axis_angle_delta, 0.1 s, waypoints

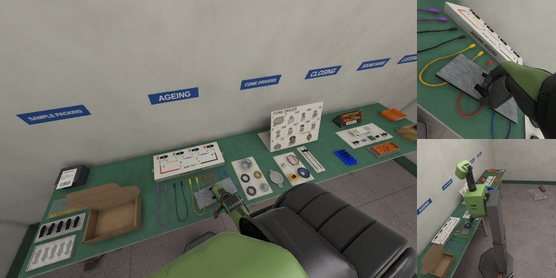R 326 -191 26, 1 -3 -100, 100 -2 2, 26, tips 15 27 125, 23 67 125, 6 67 125, -10 40 66. Base. Camera 118 -34 857, 57 -28 -77, -44 -90 0

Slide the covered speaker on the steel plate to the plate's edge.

position: -1.3 0.2 -0.2; rotation: 0.15 -0.99 0.00 6.4; gripper: 2.5; thumb: 0.0 0.0 0.0; index: 0.1 -0.1 0.0; middle: 0.0 0.0 0.0; ring: 0.0 0.0 -0.1
base: 0.0 0.0 -0.1
